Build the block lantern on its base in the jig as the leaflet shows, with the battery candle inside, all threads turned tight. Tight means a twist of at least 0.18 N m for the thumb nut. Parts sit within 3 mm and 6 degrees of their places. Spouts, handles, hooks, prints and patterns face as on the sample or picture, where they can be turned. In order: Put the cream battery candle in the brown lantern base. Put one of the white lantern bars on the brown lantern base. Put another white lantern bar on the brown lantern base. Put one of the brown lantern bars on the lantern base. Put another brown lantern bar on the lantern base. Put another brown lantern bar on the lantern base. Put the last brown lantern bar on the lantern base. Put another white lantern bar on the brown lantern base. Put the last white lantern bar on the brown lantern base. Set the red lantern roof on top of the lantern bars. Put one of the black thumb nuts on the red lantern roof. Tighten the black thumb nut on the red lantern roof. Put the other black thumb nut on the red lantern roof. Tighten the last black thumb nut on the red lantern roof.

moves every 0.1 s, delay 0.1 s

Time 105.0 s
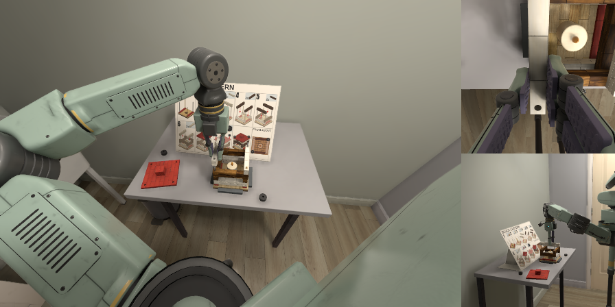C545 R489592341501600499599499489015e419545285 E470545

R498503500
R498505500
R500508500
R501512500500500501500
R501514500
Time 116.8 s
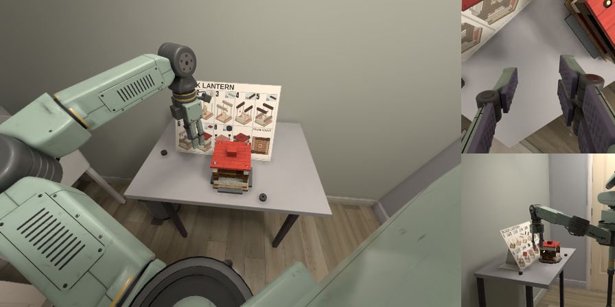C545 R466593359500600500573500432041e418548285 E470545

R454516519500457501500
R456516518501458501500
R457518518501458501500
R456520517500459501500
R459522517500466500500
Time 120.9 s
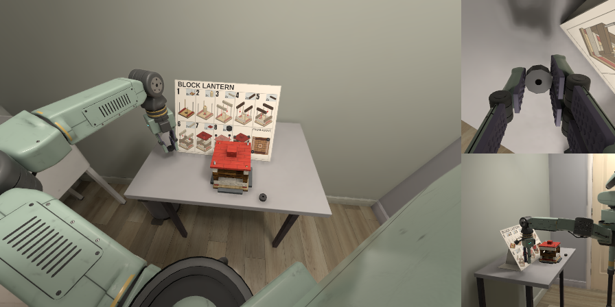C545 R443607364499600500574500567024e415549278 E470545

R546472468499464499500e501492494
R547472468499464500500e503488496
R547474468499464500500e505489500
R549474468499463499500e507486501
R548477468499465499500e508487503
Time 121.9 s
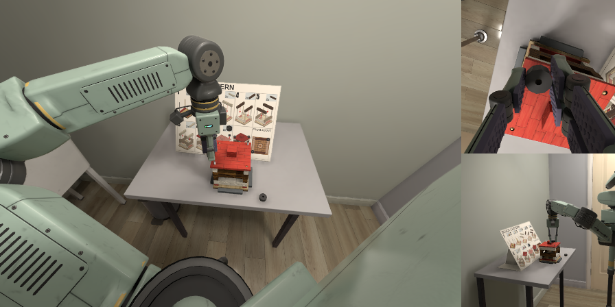C545 R487586334498600500478500597024e419538277 E470545

R502502499
hold
R500500501
hold
hold
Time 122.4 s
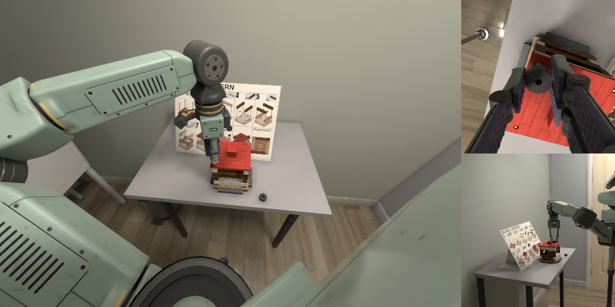C545 R488587333499600499477501597024e419538277 E470545

R500504500
R499507500501501499500
R499509500
R500508500
R501508500
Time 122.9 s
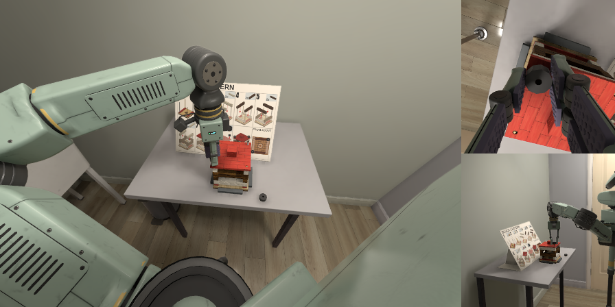C545 R488590333500600500478500598024e419539277 E470545

R500507500500501500500
R499504500500511500500
R500502500500523500500
R500501500500539500500e495523513
R500501500500550500500
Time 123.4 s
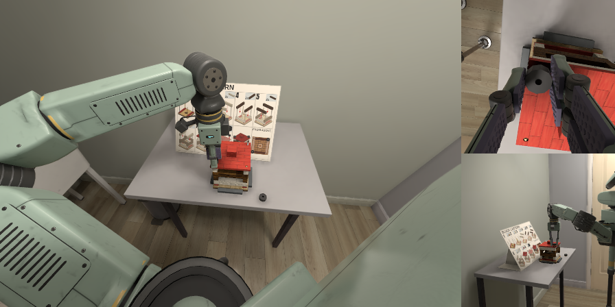C545 R488592333500600500500500600024e418542278 E470545

R500501500500556500500
R500502500500558500500e498516509
R500502500500559500500e499508504
R500502500500558500500e500502501
R500502500500558500500e500501500
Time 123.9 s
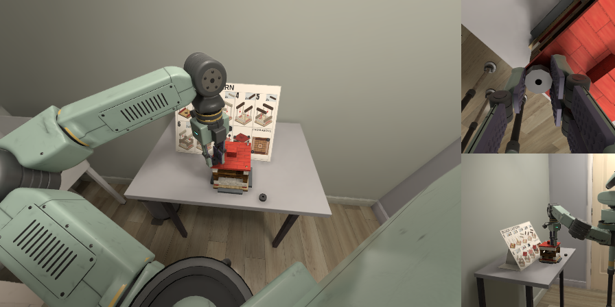C545 R488592334500600500589500547024e416552284 E470545

R500502500500558500500e499503501
R500502500500558500500e500499499
R500502499500557500500e499502500
R500502499500557500500e499503500
R500502500500558500500e499501499
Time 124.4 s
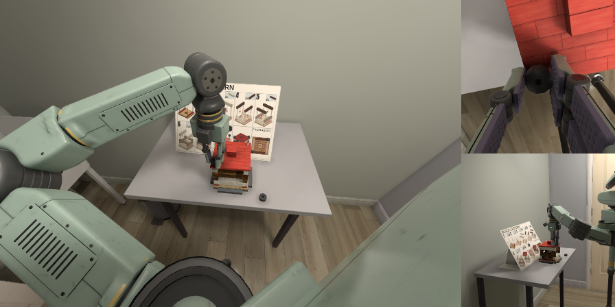C545 R488592333500600500586500449024e416553284 E470545

R500502500500558500500e500501500
R499502499500558500500e499501499
R499502499500558500500e500497497
R499502499500559500500e500499499
R499502500500558500500e500499499
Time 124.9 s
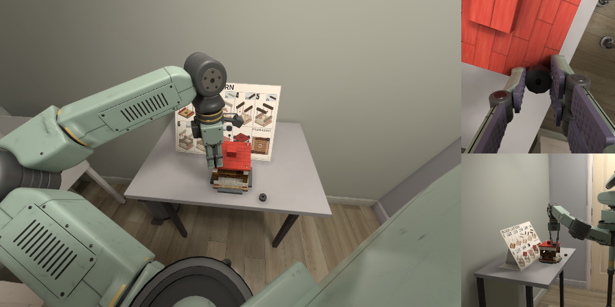C545 R488592333500600500511500401024e416552283 E470545

R499502500500557500500e500501500
R499502500500558500500e500501500
R499502500500557500500e500500500
R499502500500557500500e500502501
R499502500500558500500e500500499
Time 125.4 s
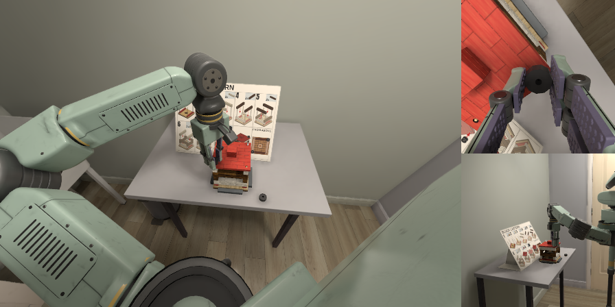C545 R488592333500600500422500438024e416552284 E470545

R499502500500557500500e499503500
R499502500500557500500e499502500
R499502500500557500500e499506502
R499502500500557500500e499504501
R499502501500548500500e499506502
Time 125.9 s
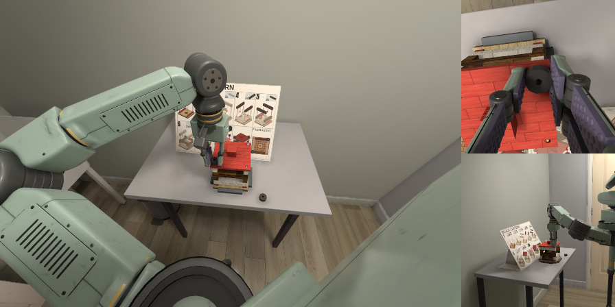C545 R488592333500600500406500533024e416553284 E470545

R499502501500534500500
R499502501500519500500
hold
R500502500500502500500
hold
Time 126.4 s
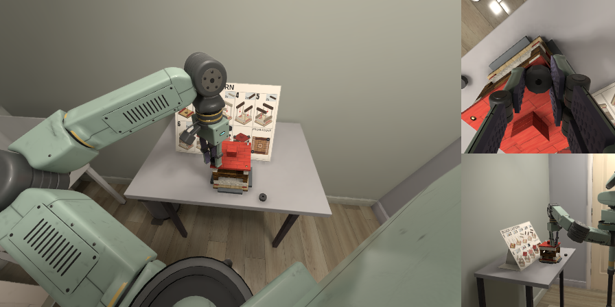C545 R488592333500600500427500569024e416555286 E470545

R499502501500500500510
R499502501500500500508
hold
hold
R501499499500498500500
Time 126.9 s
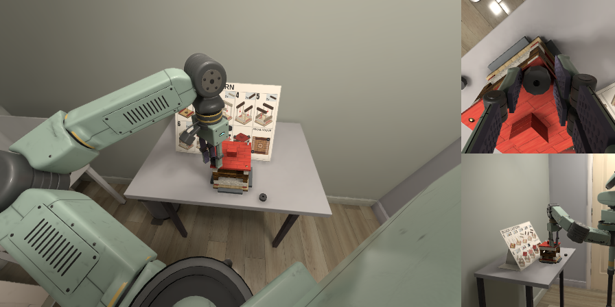C545 R488592333500600500428500569032e416556285 E470545

R501500500500488500500
R500500500500476500500
R500500500500461500500
R499499500500449500500e503473485
R500500500500444500500
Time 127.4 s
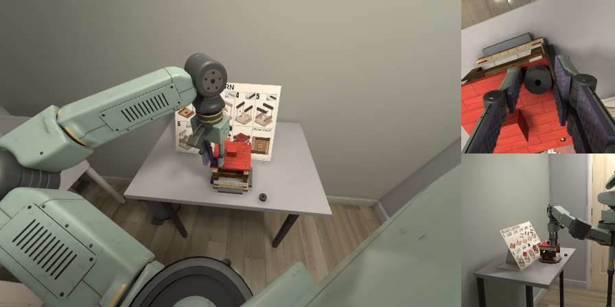C545 R488592333500600500406500534032e416551283 E470545

R500500500500443500500e502484490
R500500500500442500500e501492495
R500500500500442499500e500499498
R500499500500443500500e498503501
R500500500500442500500e499501500
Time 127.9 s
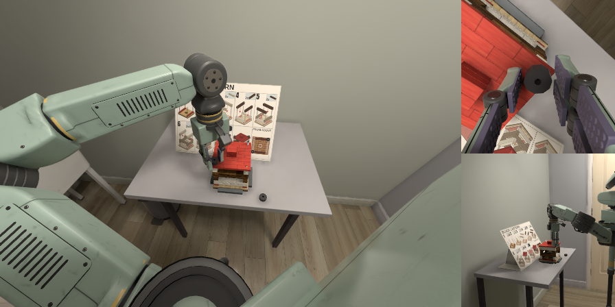C545 R488592333500600500421500438032e417543279 E470545

R500500500500441500500e500499499
R500500500500443500500e500500499
R500500500500441500500e500500500
R500500500500443500500e500500500
R500500500500442500500e499501500
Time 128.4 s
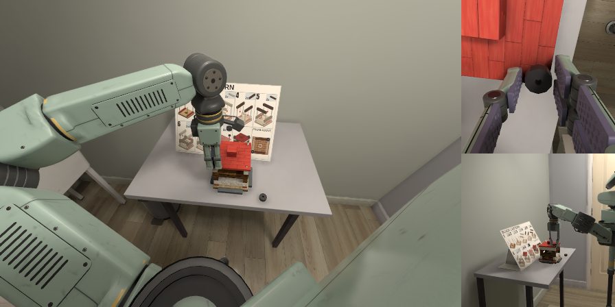C545 R488592333500600500513500401032e417544279 E470545

R500500500500443500500e500501500
R500500500500442500500e500501500
R500500500500441500500e500501500
R500499500500442500500e500500500
R500500500500442500500e500499500
